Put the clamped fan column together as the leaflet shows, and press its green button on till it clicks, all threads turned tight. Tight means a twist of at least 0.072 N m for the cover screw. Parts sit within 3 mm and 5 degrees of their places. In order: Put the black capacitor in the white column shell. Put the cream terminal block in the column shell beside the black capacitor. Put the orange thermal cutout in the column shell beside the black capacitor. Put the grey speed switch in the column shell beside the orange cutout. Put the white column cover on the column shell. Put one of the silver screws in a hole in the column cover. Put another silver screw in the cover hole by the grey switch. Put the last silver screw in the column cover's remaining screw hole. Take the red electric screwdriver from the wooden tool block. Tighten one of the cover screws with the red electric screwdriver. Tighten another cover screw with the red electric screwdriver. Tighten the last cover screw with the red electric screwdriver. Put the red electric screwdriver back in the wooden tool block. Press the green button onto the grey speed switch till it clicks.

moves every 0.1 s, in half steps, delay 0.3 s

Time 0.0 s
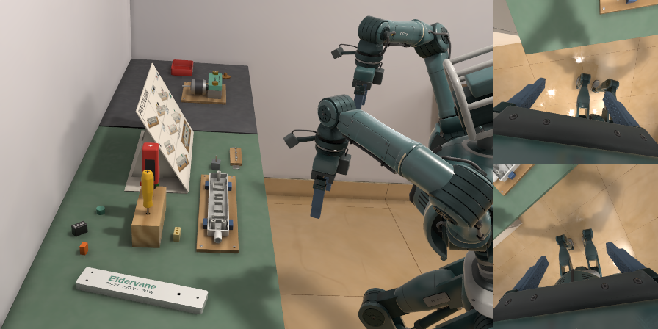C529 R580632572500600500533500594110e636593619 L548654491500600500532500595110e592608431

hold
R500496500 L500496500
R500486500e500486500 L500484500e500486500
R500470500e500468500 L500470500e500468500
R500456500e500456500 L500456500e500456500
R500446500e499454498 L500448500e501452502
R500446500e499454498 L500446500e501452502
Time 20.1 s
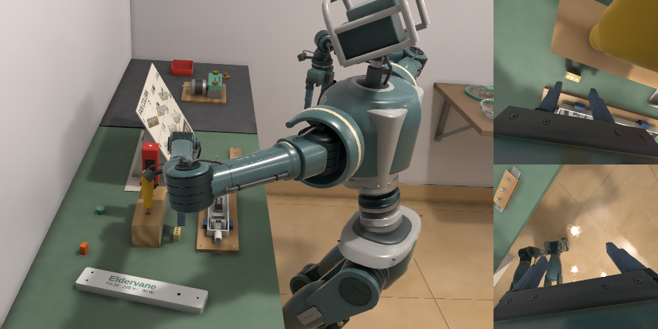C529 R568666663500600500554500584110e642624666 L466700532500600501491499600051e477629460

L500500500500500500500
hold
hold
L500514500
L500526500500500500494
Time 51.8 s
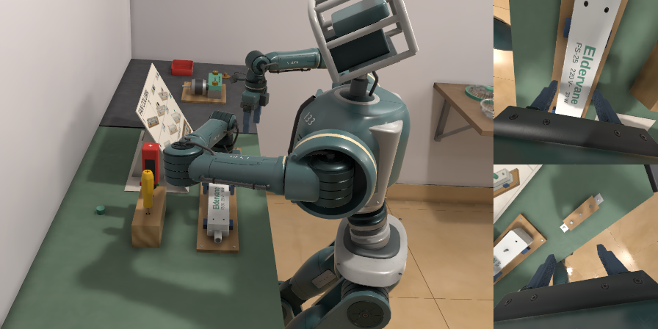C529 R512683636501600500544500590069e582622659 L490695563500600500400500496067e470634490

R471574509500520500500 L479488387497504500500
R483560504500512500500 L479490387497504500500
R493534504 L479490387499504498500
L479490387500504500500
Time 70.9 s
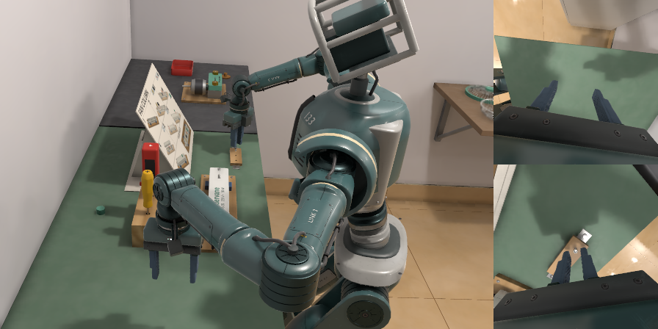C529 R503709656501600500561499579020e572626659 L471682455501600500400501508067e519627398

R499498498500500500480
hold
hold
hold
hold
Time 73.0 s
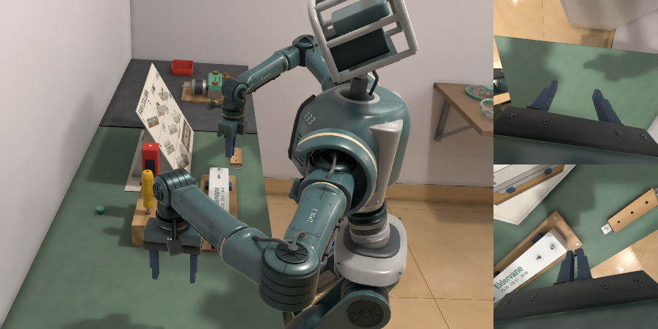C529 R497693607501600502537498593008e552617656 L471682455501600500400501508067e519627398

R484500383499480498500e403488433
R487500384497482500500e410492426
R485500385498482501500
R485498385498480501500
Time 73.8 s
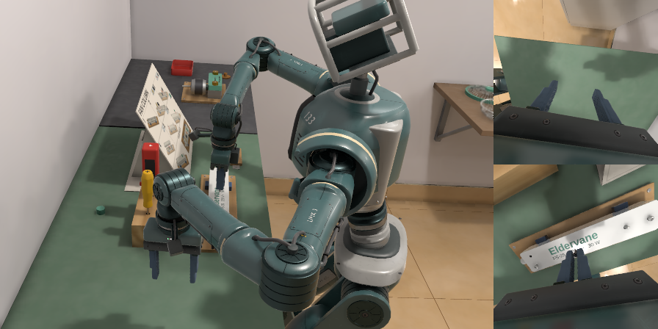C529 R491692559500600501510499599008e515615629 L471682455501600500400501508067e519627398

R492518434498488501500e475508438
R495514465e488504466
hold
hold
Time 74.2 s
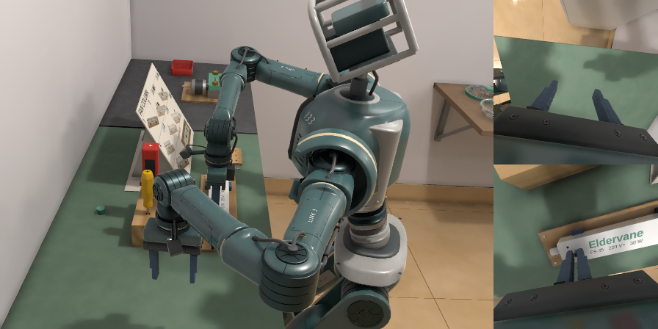C529 R488694537500600502497498600008e502617606 L471682455501600500400501508067e519627398

hold
hold
hold
R500502500
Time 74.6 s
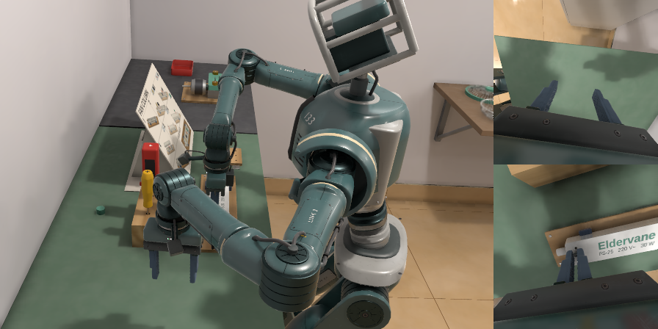C529 R488694535500600501497499600008e502617605 L471682455501600500400501508067e519627398

R500508500
R500512500499498498500
R500512500
R500510500
R500510500
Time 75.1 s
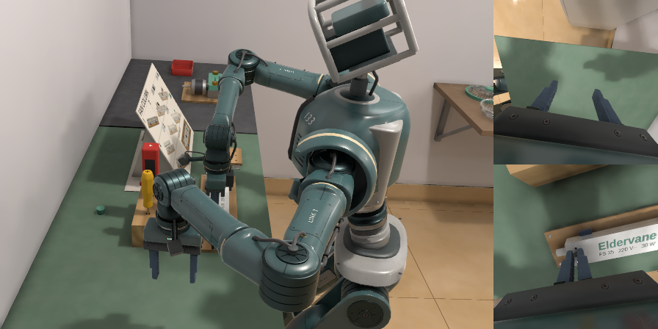C529 R488696535500600501496499600008e501618605 L471682455501600500400501508067e519627398

R500510500
R500510500
R500510500
R500510500
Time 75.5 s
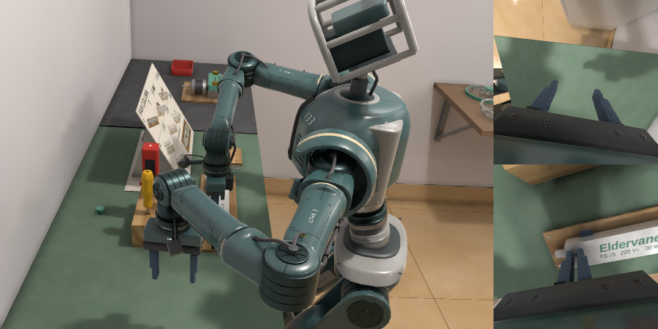C529 R488698535500600501496499600008e501619605 L471682455501600500400501508067e519627398

R500510500
hold
hold
R500502500500500500510
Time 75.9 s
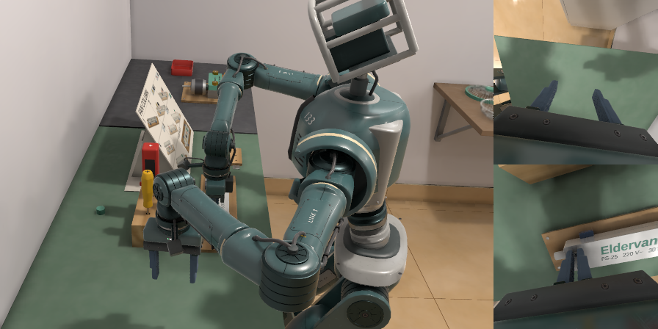C529 R488700535500600501496499600008e501621605 L471682455501600500400501508067e519627398

R500502500500500500509
hold
hold
R500496500
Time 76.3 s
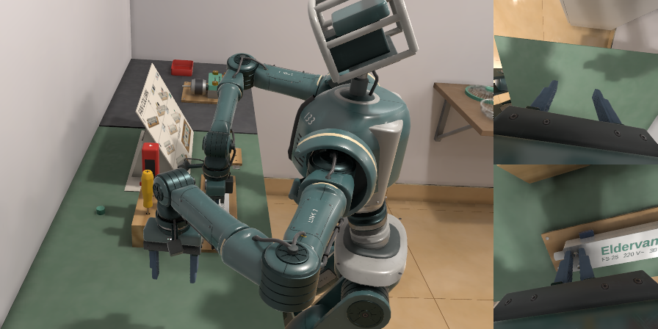C529 R488700535501600501496499600017e501621605 L471682455501600500400501508067e519627398

R496474501
R491446505500500500540
R472424513500500500540
R451414522500500500540
R435412528
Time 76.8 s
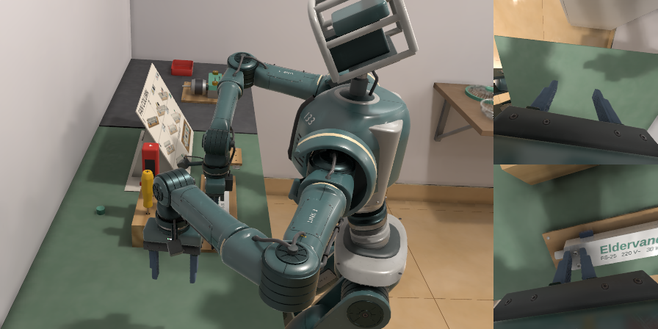C529 R487695535500600501496499600022e502618605 L471682455501600500400501508067e519627398

R429412530
R429414530
R429414530
R429416530
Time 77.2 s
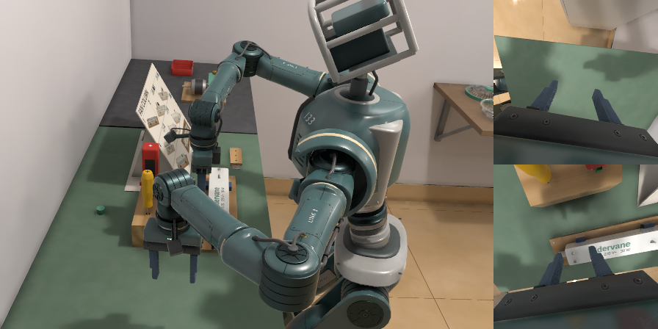C529 R475677541501600500496500600058e504611609 L471682455501600500400501508067e519627398

R428414529
R429414527
R429418530e498468463
R433442529
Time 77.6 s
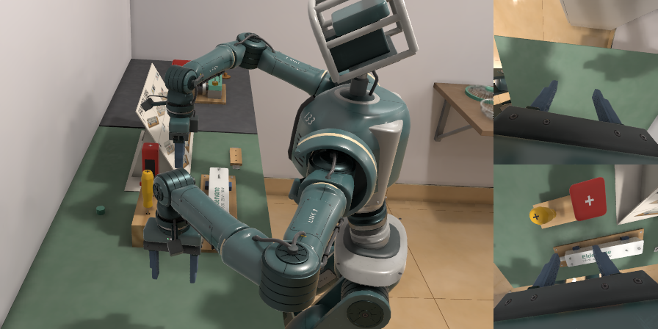C529 R460659547501600500496500600062e505605607 L471682455501600500400501508067e519627398

R436472527501502502500
R457516517
R481546508
R497542503
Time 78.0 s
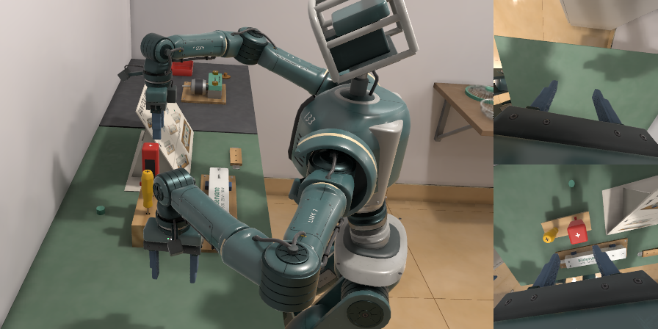C529 R446646552501600500496500600062e504601599 L471682455501600500400501508067e519627398

R500518500500500500500
hold
hold
R500530500
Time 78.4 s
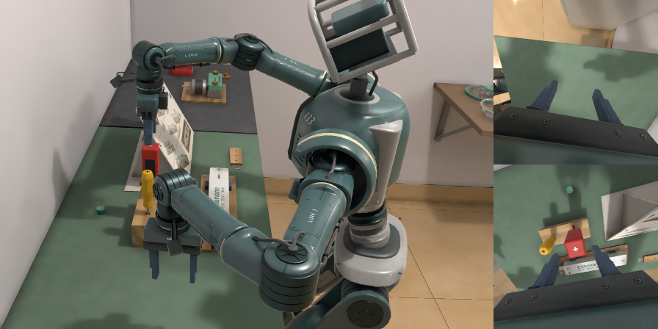C529 R444653554501600501497500600062e503605599 L471682455501600500400501508067e519627398

R502562499500500500492
R500586500
R500588500
R500584500
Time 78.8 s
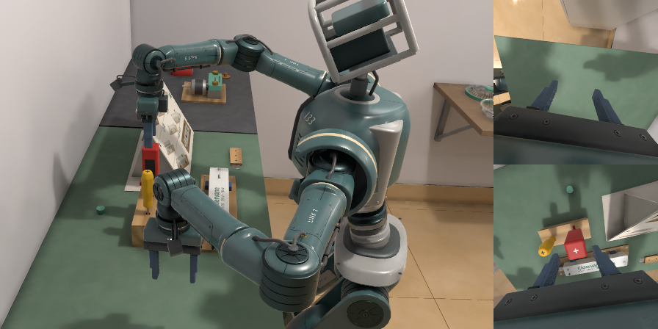C529 R444659553501600501496499600057e502608600 L471682455501600500400501508067e519627398

R500572500
R500544500
hold
hold
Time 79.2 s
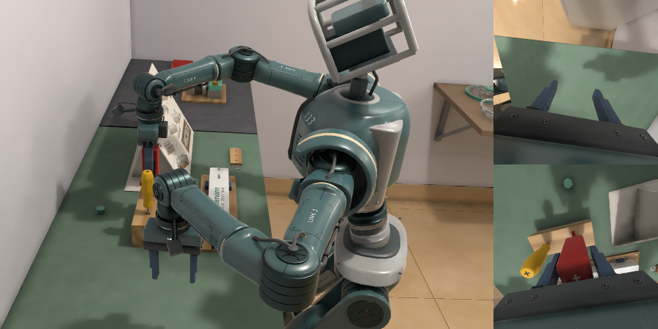C529 R444675553501600501496499600054e501614601 L471682455501600500400501508067e519627398

R500498500500500500460
R500500500500500500460
R500500500500500500460
R500500500500500500460
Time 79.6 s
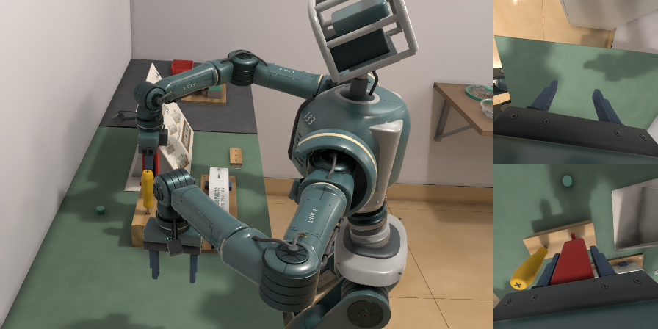C529 R444678553501600501496499600051e501617601 L471682455501600500400501508067e519627398

R500500500500500500490
R500500500500500500490
R500500500500500500490
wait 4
R500472500
R500440500
R500406500
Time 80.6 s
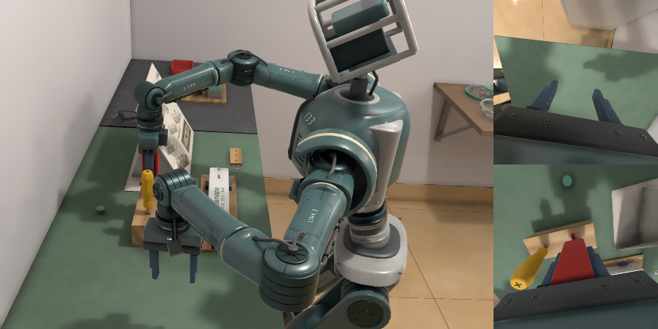C529 R444678553501600501496499600042e501617601 L471682455501600500400501508067e519627398

R506394498
R528400487e514442501
R555422475e519448513
R581460466e519464526
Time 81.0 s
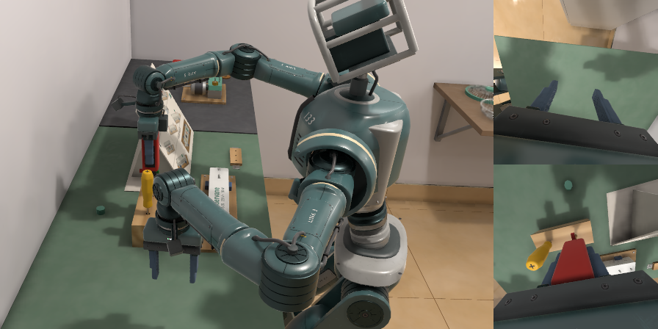C529 R444665553501600501497500600042e501612601 L471682455501600500400501508067e519627398

R595496461e517484533
R602516457e513490528
R604520456e511490520
R604520456e508488509
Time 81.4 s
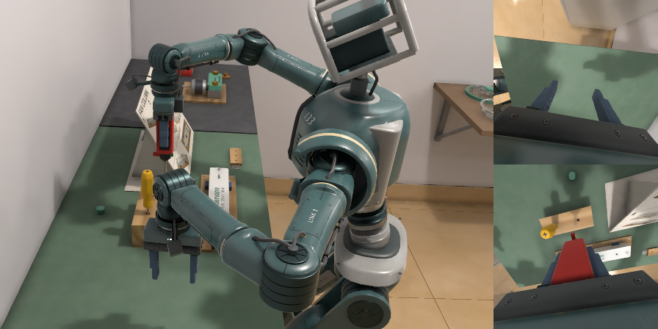C529 R459653547501600501496499600042e505602605 L471682455501600500400501508067e519627398

R599520457
R580526465
R556530477
R529522489
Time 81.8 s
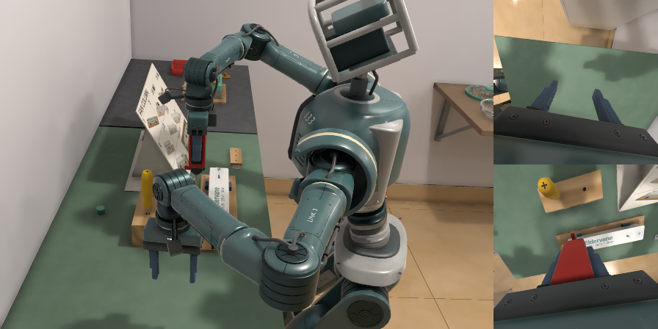C529 R478657539501600501496499600042e507600608 L471682455501600500400501508067e519627398

hold
hold
hold
R499502498
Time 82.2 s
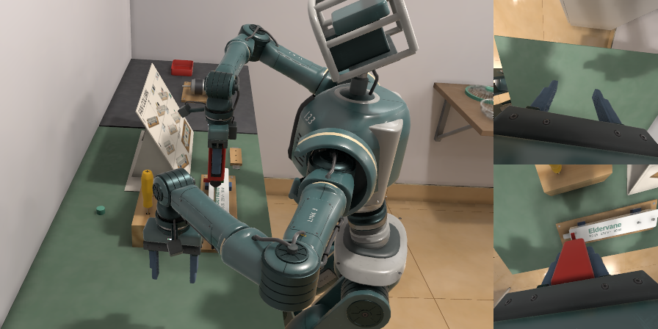C529 R488662535501600501497499600042e506600607 L471682455501600500400501508067e519627398

R497506500
R497510500
R498512501
R500512500
R500512500
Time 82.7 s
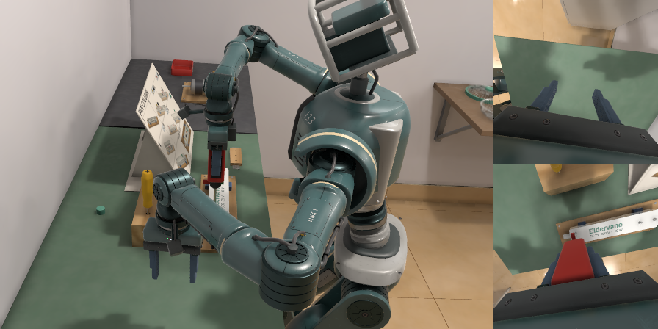C529 R487663535501600501496499600042e506601607 L471682455501600500400501508067e519627398

R500512500
hold
hold
hold
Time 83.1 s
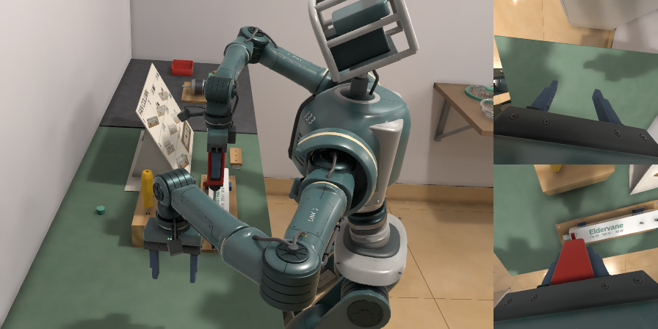C529 R487664535501600501497499600042e506602607 L471682455501600500400501508067e519627398

hold
R500510500
hold
hold
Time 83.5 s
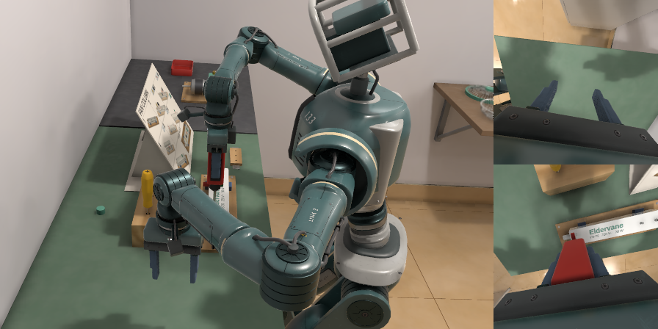C529 R487664535501600501496499600042e506602607 L471682455501600500400501508067e519627398

hold
R500510500
hold
R500510500
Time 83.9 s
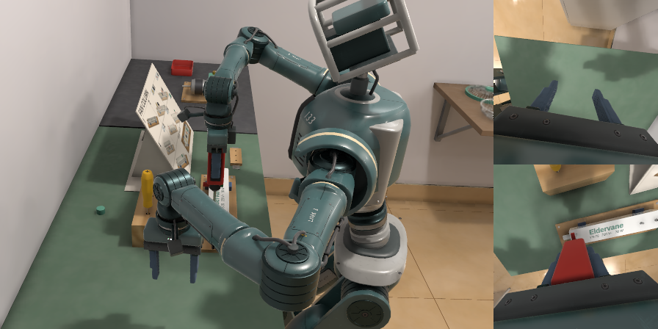C529 R487664535501600501497499600042e506602607 L471682455501600500400501508067e519627398

hold
R500510500
hold
R500512500
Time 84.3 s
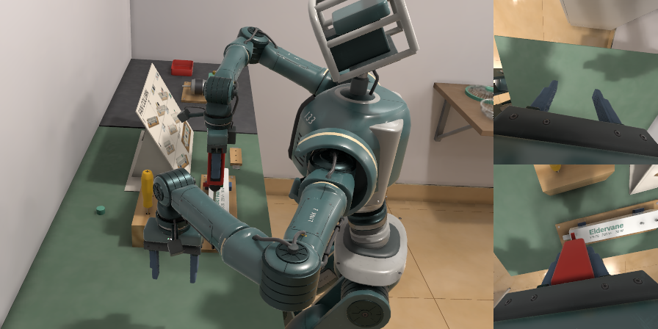C529 R487665535501600501497499600042e506602607 L471682455501600500400501508067e519627398

hold
R500510500
hold
R500510500
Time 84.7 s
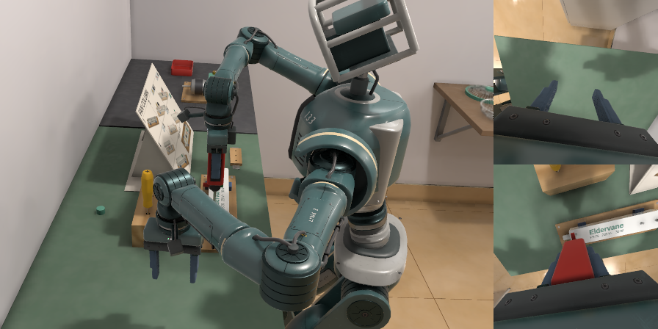C529 R487665535501600501497499600042e506602607 L471682455501600500400501508067e519627398

hold
R500510500
R500512500
hold
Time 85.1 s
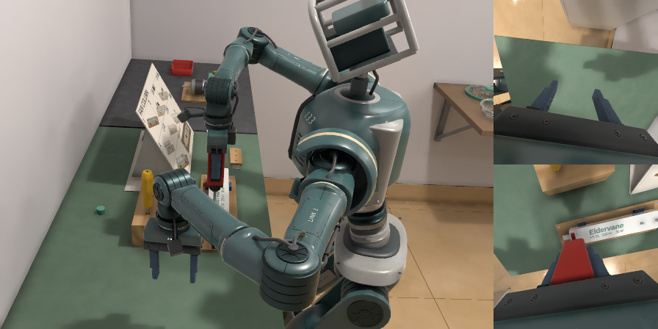C529 R487665535501600501497499600042e506602607 L471682455501600500400501508067e519627398

R500510500
hold
R500510500
hold
